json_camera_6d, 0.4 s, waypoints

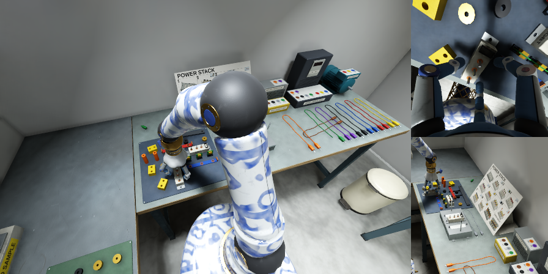R -114 144 725, -1 65 76, 95 -22 20, 61, tips 0 -39 146, 33 19 147, -33 19 146. Base. Camera 689, 0 -65 -76
{"arm": {"position": [-0.114, 0.144, 0.725], "rotation": [-0.298, -0.723, 0.623, 0.955, -0.221, 0.200], "gripper": 0.061, "thumb": [0.000, -0.039, 0.146], "index": [0.033, 0.019, 0.147], "middle": [-0.033, 0.019, 0.146]}, "base": [0.000, 0.000, 0.000]}

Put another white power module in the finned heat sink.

{"arm": {"position": [-0.113, 0.156, 0.740], "rotation": [-0.302, -0.723, 0.621, 0.953, -0.225, 0.203], "gripper": 0.060, "thumb": [0.000, -0.039, 0.146], "index": [0.033, 0.019, 0.147], "middle": [-0.033, 0.020, 0.146]}, "base": [0.000, 0.000, 0.000]}
